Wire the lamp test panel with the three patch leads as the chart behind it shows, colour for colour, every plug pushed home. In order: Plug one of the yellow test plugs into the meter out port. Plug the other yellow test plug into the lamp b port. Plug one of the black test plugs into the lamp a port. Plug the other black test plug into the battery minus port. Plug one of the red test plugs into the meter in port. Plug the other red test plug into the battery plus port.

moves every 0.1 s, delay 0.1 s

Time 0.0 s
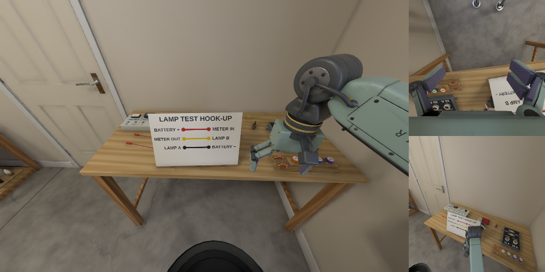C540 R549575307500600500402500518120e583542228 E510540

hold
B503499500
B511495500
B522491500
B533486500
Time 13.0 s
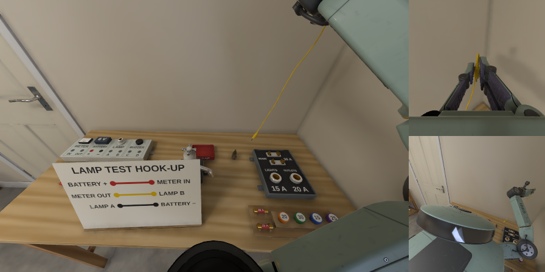C540 R586487374567508574574500433010e580536263 E510540

hold
hold
hold
hold
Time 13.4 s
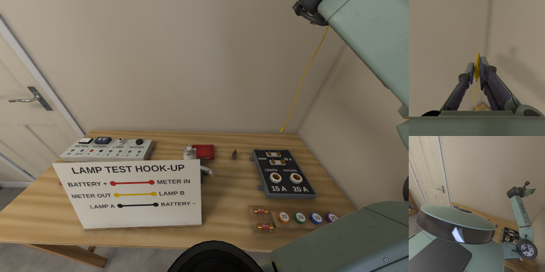C540 R586487374566508574575500433010e580536263 E510540

hold
hold
hold
hold
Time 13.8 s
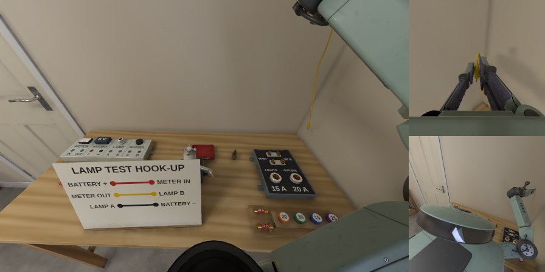C540 R586487374566508574575500433010e580536263 E510540

hold
hold
hold
hold
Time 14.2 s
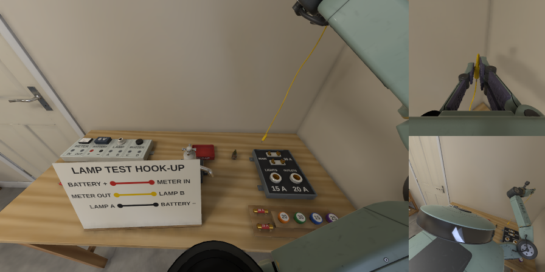C540 R586487374566508574575500433010e580536263 E510540

hold
hold
hold
hold
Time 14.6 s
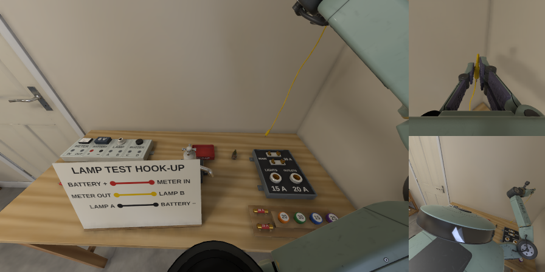C540 R586487374566508574575500433010e580536263 E510540

hold
hold
hold
hold
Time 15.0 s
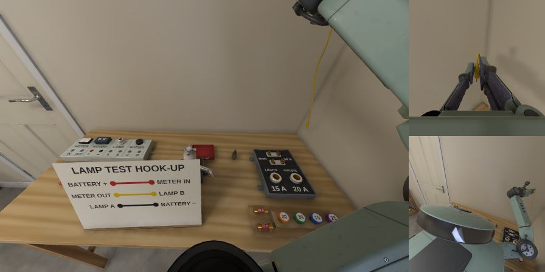C540 R586487374566508574575500433010e580536263 E510540

hold
hold
hold
hold
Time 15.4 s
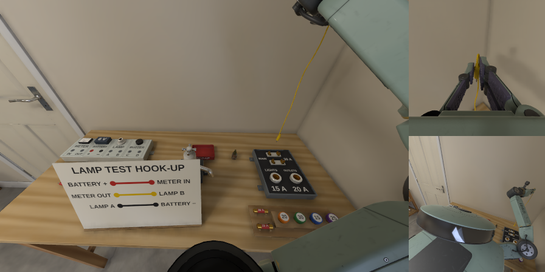C540 R586487374566508574575500433010e580536263 E510540

hold
hold
hold
hold
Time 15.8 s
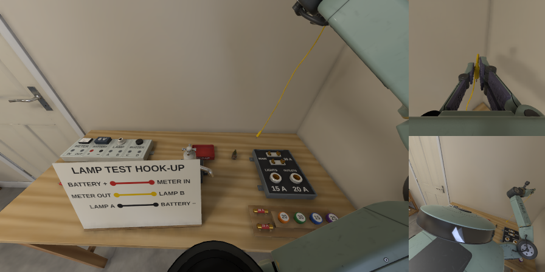C540 R586487374566508574575500433010e580536263 E510540

hold
hold
hold
hold
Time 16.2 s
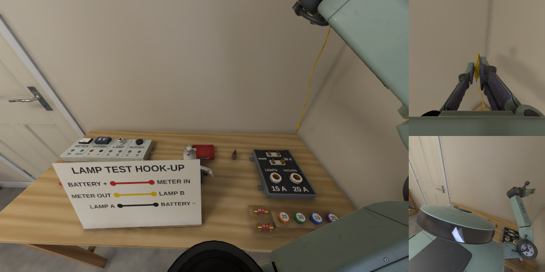C540 R586487374566508574575500433010e580536263 E510540

hold
hold
hold
hold
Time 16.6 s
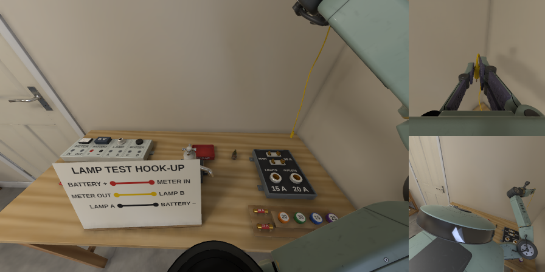C540 R586487374566508574575500433010e580536263 E510540

hold
hold
hold
hold
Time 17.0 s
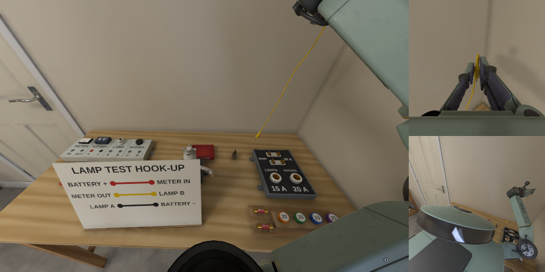C540 R586487374566508574575500433010e580536263 E510540

hold
hold
hold
hold
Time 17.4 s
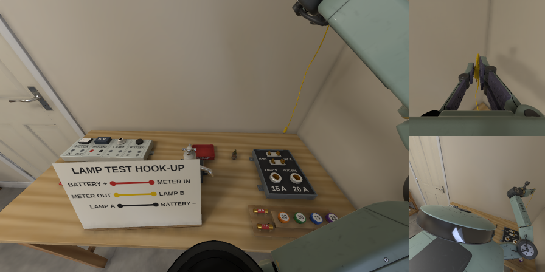C540 R586487374566508574575500433010e580536263 E510540

hold
hold
hold
hold
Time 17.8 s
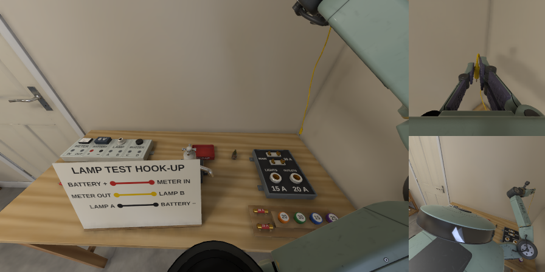C540 R586487374566508574575500433010e580536263 E510540

hold
hold
hold
hold
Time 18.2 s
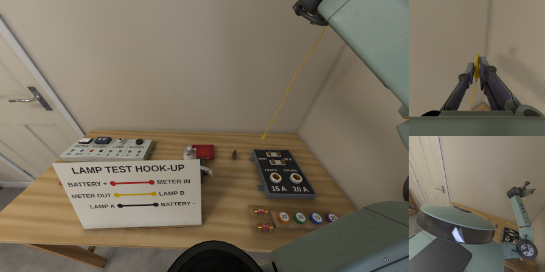C540 R586487374566508574575500433010e580536263 E510540

hold
hold
hold
hold
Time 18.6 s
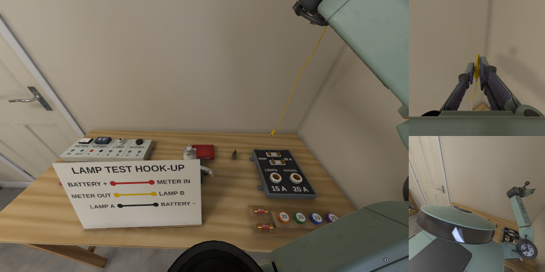C540 R586487374566508574575500433010e580536263 E510540

hold
hold
hold
hold
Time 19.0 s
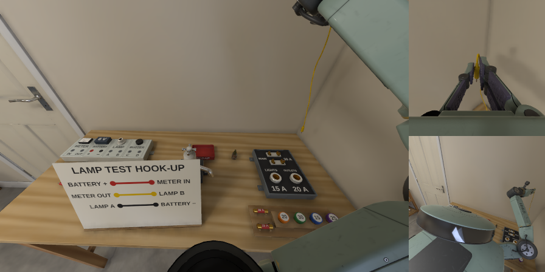C540 R586487374566508574575500433010e580536263 E510540

hold
hold
B499502501
B499504502
